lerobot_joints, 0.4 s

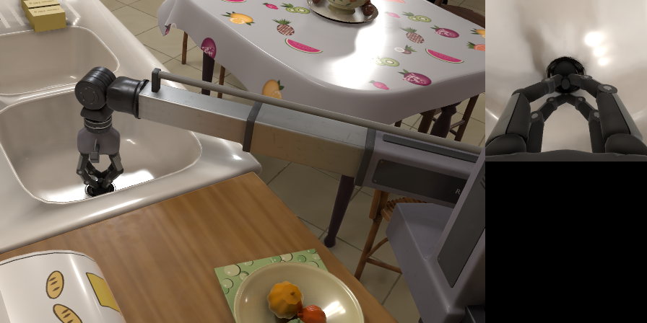R joints -69 209 209 1 -90 -21, 367 840 740, -1 0 -100, 0 100 0, 5, tips 18 -11 144, 18 10 145, -18 4 146, -18 -5 145. Torso joints 656. Camera -678 728 1637, 77 -16 -62, -11 -99 12
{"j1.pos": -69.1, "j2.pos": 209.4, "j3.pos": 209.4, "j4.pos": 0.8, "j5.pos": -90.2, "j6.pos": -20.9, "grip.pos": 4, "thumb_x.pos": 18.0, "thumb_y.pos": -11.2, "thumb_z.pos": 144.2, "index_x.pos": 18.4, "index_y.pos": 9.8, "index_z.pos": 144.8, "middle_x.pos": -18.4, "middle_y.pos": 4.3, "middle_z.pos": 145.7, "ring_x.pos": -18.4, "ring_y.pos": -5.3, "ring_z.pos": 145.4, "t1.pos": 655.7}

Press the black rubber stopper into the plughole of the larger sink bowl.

{"j1.pos": -69.0, "j2.pos": 209.9, "j3.pos": 209.9, "j4.pos": 1.2, "j5.pos": -90.4, "j6.pos": -21.1, "grip.pos": 0, "thumb_x.pos": 18.9, "thumb_y.pos": 9.2, "thumb_z.pos": 133.9, "index_x.pos": 18.4, "index_y.pos": -20.1, "index_z.pos": 126.6, "middle_x.pos": -18.4, "middle_y.pos": -27.8, "middle_z.pos": 123.7, "ring_x.pos": -18.4, "ring_y.pos": 26.7, "ring_z.pos": 124.4, "t1.pos": 652.3}
